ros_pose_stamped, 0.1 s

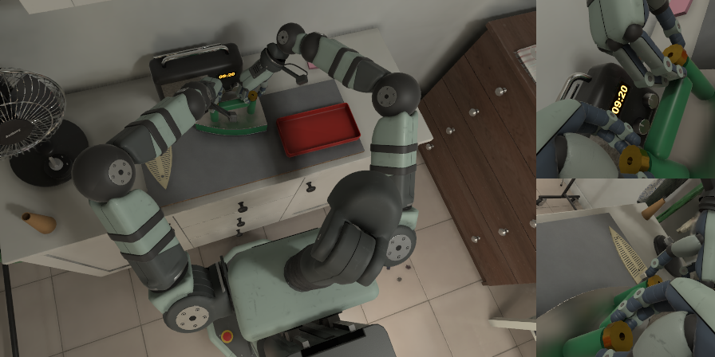R 545 -62 144, 0 -2 -100, -14 99 -2, 25, tips 12 20 104, 20 57 105, 5 58 105, -9 36 47. L 547 46 146, 0 0 -100, -88 47 0, 25, tips 11 -20 105, 20 -57 106, 5 -57 105, -8 -35 48. Base. Camera 42 139 1016, 28 -18 -94, -30 -95 10
right_pose: {position: {x: 0.5447, y: -0.0621, z: 0.1441}, orientation: {x: -0.069, y: 0.998, z: -0.009, w: 0.002}}
right_gripper: {position: 0.0245}
right_thumb: {thumb_x: 0.0123, thumb_y: 0.0203, thumb_z: 0.1044}
right_index: {index_x: 0.0202, index_y: 0.0571, index_z: 0.1053}
right_middle: {middle_x: 0.0048, middle_y: 0.0578, middle_z: 0.1051}
right_ring: {ring_x: -0.0086, ring_y: 0.0365, ring_z: 0.0466}
left_pose: {position: {x: 0.5470, y: 0.0456, z: 0.1457}, orientation: {x: 0.517, y: -0.856, z: 0.000, w: 0.002}}
left_gripper: {position: 0.0246}
left_thumb: {thumb_x: 0.0115, thumb_y: -0.0196, thumb_z: 0.1046}
left_index: {index_x: 0.0196, index_y: -0.0568, index_z: 0.1056}
left_middle: {middle_x: 0.0051, middle_y: -0.0567, middle_z: 0.1046}
left_ring: {ring_x: -0.0081, ring_y: -0.0347, ring_z: 0.0477}
base: {forward: 0.0000, left: 0.0000, turn_left: 0.000}

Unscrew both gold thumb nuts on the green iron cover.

right_pose: {position: {x: 0.5450, y: -0.0626, z: 0.1435}, orientation: {x: 0.170, y: 0.985, z: -0.006, w: 0.002}}
right_gripper: {position: 0.0298}
right_thumb: {thumb_x: 0.0119, thumb_y: 0.0175, thumb_z: 0.1044}
right_index: {index_x: 0.0202, index_y: 0.0600, index_z: 0.1053}
right_middle: {middle_x: 0.0048, middle_y: 0.0602, middle_z: 0.1050}
right_ring: {ring_x: -0.0086, ring_y: 0.0365, ring_z: 0.0465}
left_pose: {position: {x: 0.5481, y: 0.0457, z: 0.1460}, orientation: {x: 0.298, y: -0.954, z: 0.003, w: 0.001}}
left_gripper: {position: 0.0300}
left_thumb: {thumb_x: 0.0113, thumb_y: -0.0169, thumb_z: 0.1046}
left_index: {index_x: 0.0195, index_y: -0.0594, index_z: 0.1055}
left_middle: {middle_x: 0.0051, middle_y: -0.0593, middle_z: 0.1045}
left_ring: {ring_x: -0.0082, ring_y: -0.0347, ring_z: 0.0478}
base: {forward: 0.0000, left: 0.0001, turn_left: 0.001}
